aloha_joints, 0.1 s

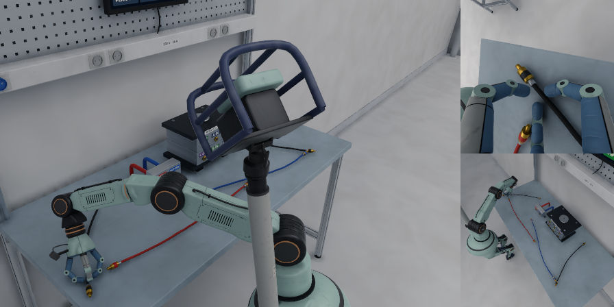R joints -26 56 45 22 92 48, 459 356 11, -52 24 -82, 74 -36 -58, 26, tips 0 -21 133, 18 10 132, -19 11 133. Torso joints 201. Base. Camera -363 863 1009, 46 -73 -51, -83 -55 4
[-0.449, 0.984, 0.790, 0.388, 1.609, 0.842, 0.19, 0.000, -0.021, 0.133, 0.018, 0.010, 0.132, -0.019, 0.011, 0.133, 0.201, 0.000, 0.000, 0.000]

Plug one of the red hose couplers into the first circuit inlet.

[-0.450, 0.988, 0.779, 0.388, 1.616, 0.845, 0.19, 0.000, -0.021, 0.133, 0.018, 0.010, 0.133, -0.019, 0.011, 0.133, 0.201, 0.000, 0.000, 0.000]
